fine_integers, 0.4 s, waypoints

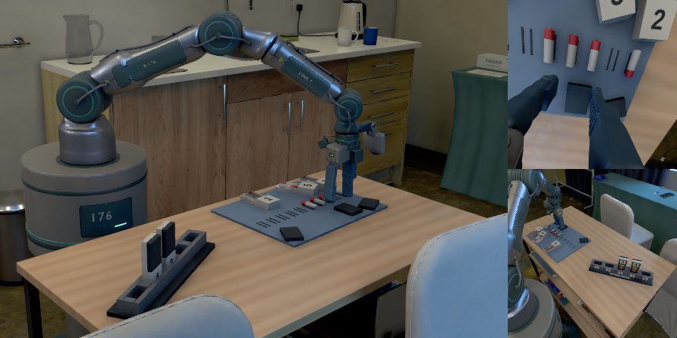R 447 581 49, -2 8 -100, -13 99 8, 55. Base. Camera 1773 -577 697, -80 51 -32, 53 84 2
44695,58122,4908,2053,-31202,-1193,5516,0,0,0

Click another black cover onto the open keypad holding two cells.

46155,58765,4314,3504,-31056,-1382,5572,23,-15,0
